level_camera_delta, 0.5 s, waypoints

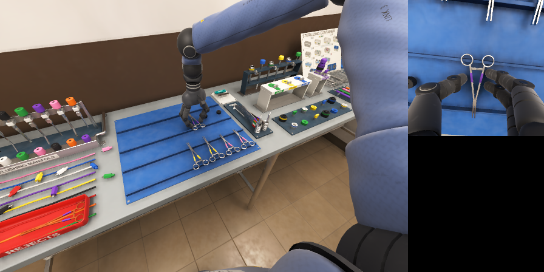R -45 514 632, 0 100 1, -88 0 -48, 37, tips 0 -31 177, 15 29 178, -15 29 178. Base. Head -14 44. Camera 537, 0 70 71, 100 0 0

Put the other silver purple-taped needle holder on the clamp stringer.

R500500500499500500488t500507500i500495500m500494500 B500500500 E501500
